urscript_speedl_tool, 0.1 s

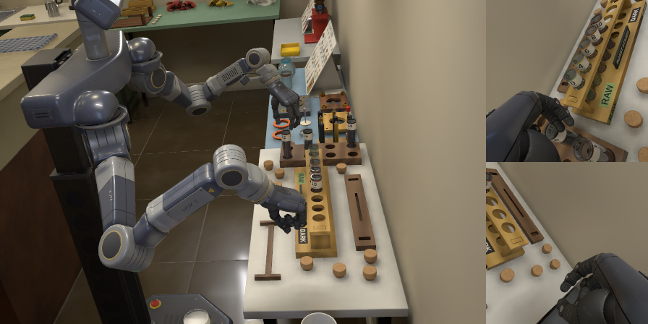R 20 711 918, 0 100 0, 94 0 34, 0, tips 17 47 121, 21 73 125, 5 33 83, -10 40 66, -21 39 59. L 58 768 1573, 0 100 0, -71 0 70, 48, tips 15 -15 125, 24 -78 126, 6 -78 126, -10 -40 66, -22 -39 60. Base. Camera 929, -6 50 87, 99 11 0

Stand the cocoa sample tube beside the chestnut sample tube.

speedl(in_tool([0.000, 0.000, 0.000, 0.00, 0.00, 0.00]), a=5) # right
rq_move(254) # right
set_thumb([0.000, 0.000, 0.000]) # right
set_index([0.000, 0.000, 0.000]) # right
set_middle([0.000, 0.000, 0.000]) # right
set_ring([0.000, 0.000, 0.000]) # right
set_little([0.000, 0.000, 0.000]) # right
speedl(in_tool([0.010, 0.003, 0.095, 0.00, 0.00, 0.00]), a=5) # left
rq_move(143) # left
set_thumb([-0.001, -0.059, 0.000]) # left
set_index([0.000, 0.061, 0.000]) # left
set_middle([0.000, 0.050, 0.000]) # left
set_ring([0.000, 0.000, 0.000]) # left
set_little([0.000, 0.000, 0.000]) # left
set_base([0.000, 0.000, 0.00])
